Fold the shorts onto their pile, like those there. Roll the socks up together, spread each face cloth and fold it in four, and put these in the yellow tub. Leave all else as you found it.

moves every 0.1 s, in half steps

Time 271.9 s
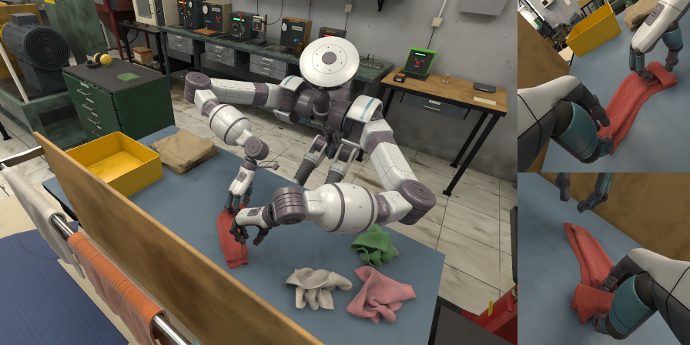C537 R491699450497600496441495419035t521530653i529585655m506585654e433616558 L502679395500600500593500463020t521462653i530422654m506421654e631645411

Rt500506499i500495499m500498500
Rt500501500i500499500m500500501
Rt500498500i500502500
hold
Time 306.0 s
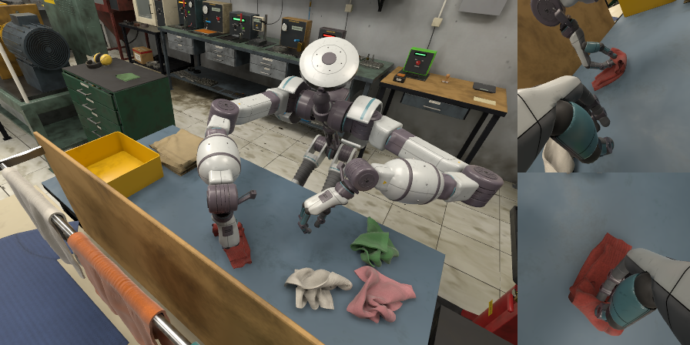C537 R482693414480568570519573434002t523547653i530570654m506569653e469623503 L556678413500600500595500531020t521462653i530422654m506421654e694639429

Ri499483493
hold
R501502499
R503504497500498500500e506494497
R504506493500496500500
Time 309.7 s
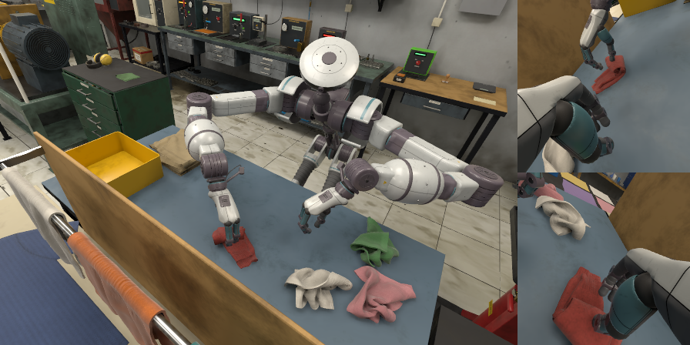C537 R485690408502600494533493406035t521530653i530585655m506586655e437632543 L556678413500600500595500531020t521462653i530422654m506421654e694639429

R492482540489522497500t500498500i500503500m500502500
R491492555487528496500m500502500
R491498558486528494500m500502500
R495498542489522497500t500498500i500501500
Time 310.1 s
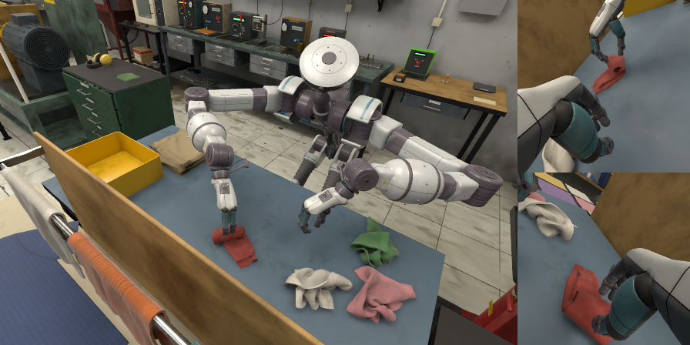C537 R484688418502599484515484403039t521528653i530588655m506588655e432631556 L556678413500600500595500531020t521462653i530422654m506421654e694639429

R499504524493514499500t500499500e490500530
R501512510
R499522504500502500500
R499532501500502500500
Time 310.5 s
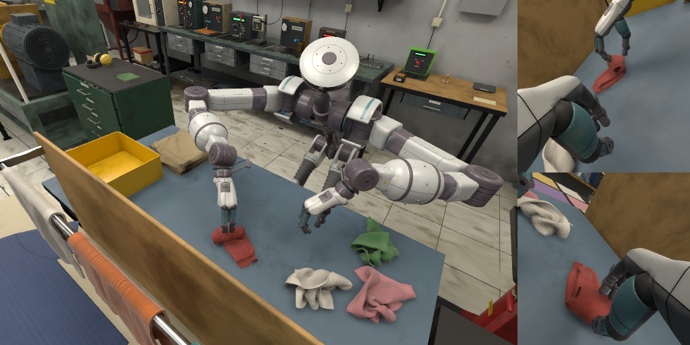C537 R484690420502598482511482402041t521528653i530588655m506588655e431632560 L557678412500600500595500532020t521462653i530422654m506421654e694639429

R499538501
R501540501
R500534500
R500526500
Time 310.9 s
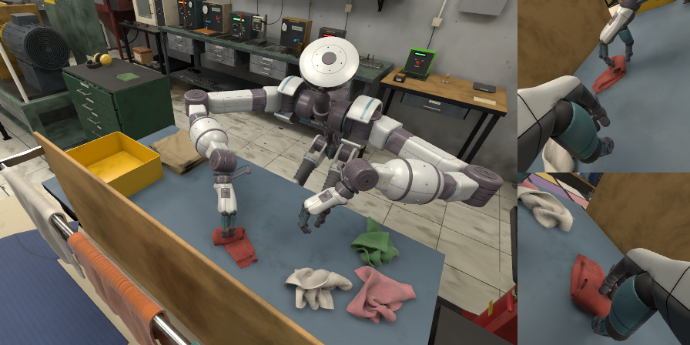C537 R484698420502598481510481402041t521528653i530589655m506588655e430636560 L556678413500600500595500531020t521462653i530422654m506421654e694639429

R500518500
hold
R499508501
Rm500501500
hold
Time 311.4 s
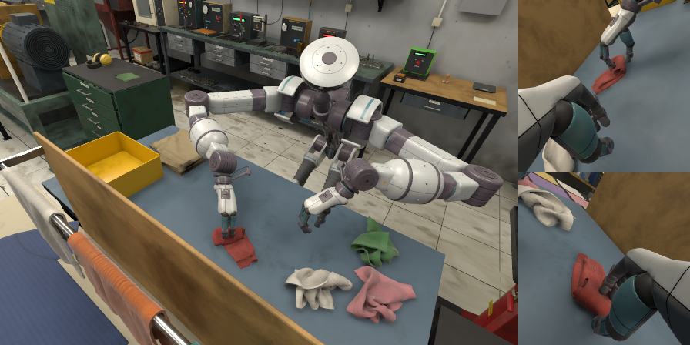C537 R484698420502598481510481402041t521528653i530589655m506588654e430638561 L556678413500600500595500531020t521462653i530422654m506421654e694639429

hold
R499508499500500500500t500501500i500499500
R499508496499500499500t500504500i500496500m500497501
R499508496497502500500m500496501e500500500
R499506496497502500500t500504500i500495500m500496500
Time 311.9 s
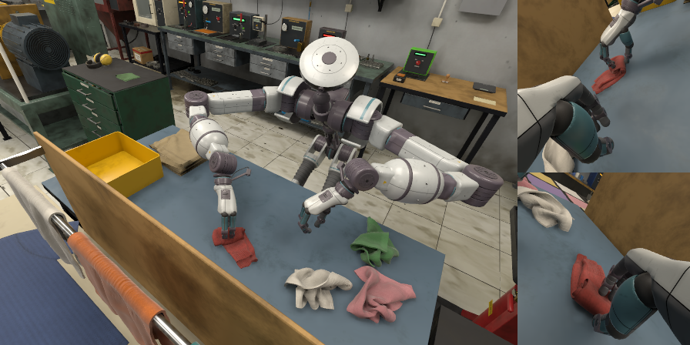C537 R484698420502598478509478403034t521531653i530585655m506585654e430638561 L556678413500600500595500531020t521462653i530422654m506421654e694639429

R500506494496500499500t501504499m500499499
R500508494496500499500t501514497i500490498m500496499
R499508496496500499500t502524493i500484495m500493498
R499506496497500500500t502525492i500483494m500492498
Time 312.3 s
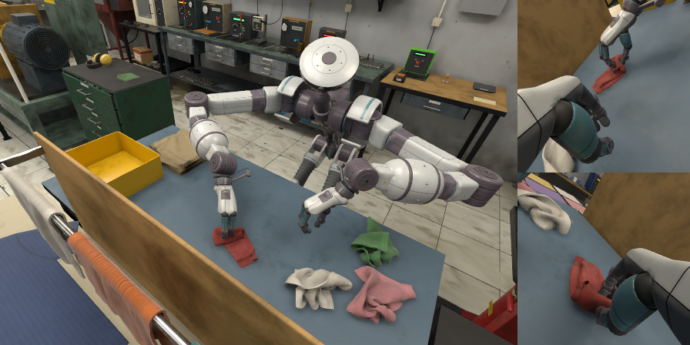C537 R484698418503597475510475404013t522546650i530577653m506580653e430639561 L556678413500600500595500531020t521462653i530422654m506421654e694639429

R499506496497500500500i500485495m500492498
Rt503515495
R500506497499500499500t503516495i499486496
R499504496t503517494i499486496m500493499
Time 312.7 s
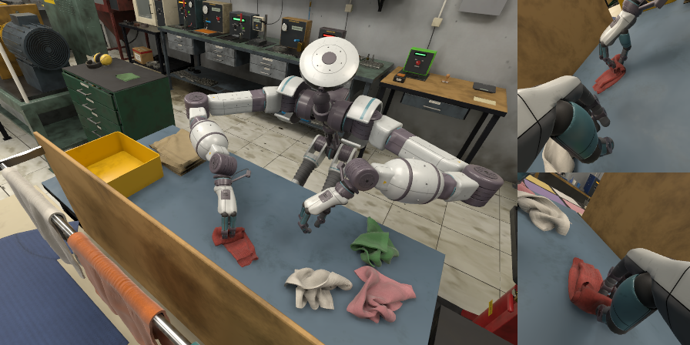C537 R484698418503596473510473404010t522547650i530576653m506578653e430640562 L556678413500600500595500531020t521462653i530422654m506421654e694639429

R499506496t502518493i499485495m500493498
Ri499484495m500492498
Rt503519494
Rt503519493i500484495
Rt503520493i500483495m501492498
Rt503521492i500483494m501491497
Ri499482493
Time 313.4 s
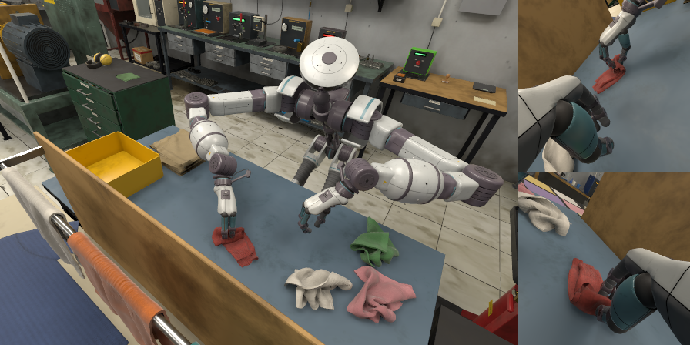C537 R484698417503596473510473404009t521546651i529574654m506576653e430641561 L556678413500600500595500531020t521462653i530422654m506421654e694639429

Rt503522492
hold
hold
Rm500491497
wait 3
R499504499507500501500
R499500496513500501500
R500494494521500501500
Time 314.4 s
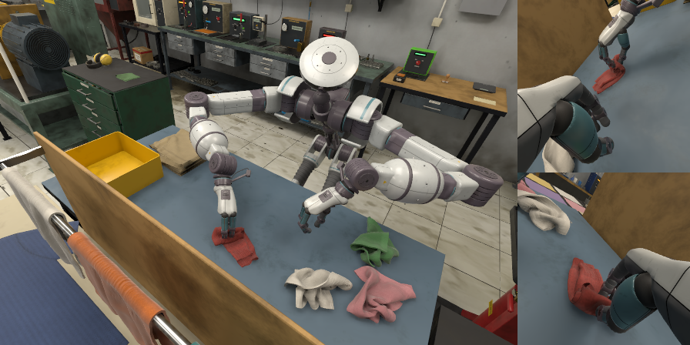C537 R484698417502597476510476403009t521546651i529574654m505575654e431639560 L556678413500600500595500531020t521462653i530422654m506421654e694639429

R501492493525498503500i500482494
R500486492528496503500
R503484491531496503500t503523491
R501482490533496504500t503524491i500482493m501491497e526454442
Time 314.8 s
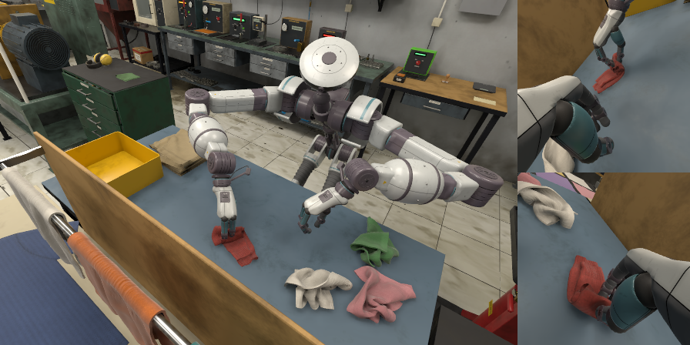C537 R484696417501600495512494401008t521545652i529573654m505574654e434631551 L556678413500600500595500531020t521462653i530422654m506421654e694639429

R504484490533496504500e531456438
R506486489531494505500i500482493
R506486489531494505500t503525490
R506488483530492507500i500482493
